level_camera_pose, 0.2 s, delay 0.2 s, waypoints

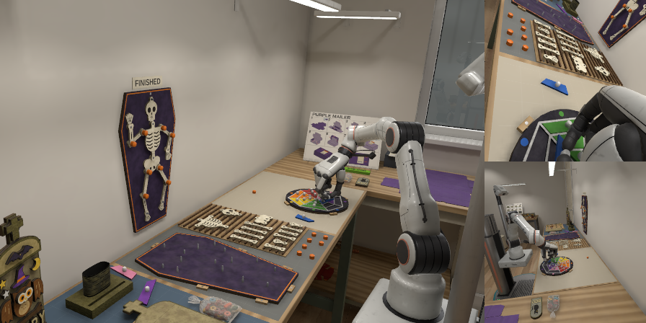R 386 606 1585, 0 100 0, -89 0 -46, 0, tips 25 52 154, 26 81 155, 9 64 89, -14 61 79, -31 59 72. Base. Camera 641, 1 28 96, 100 -5 0
R597651646500600500411500454000t500500500i500500500m500500500r500500500l500500500 B500500500

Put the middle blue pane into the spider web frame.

R596654645500600499411500455000t501503499i500498499m500500501l501500500
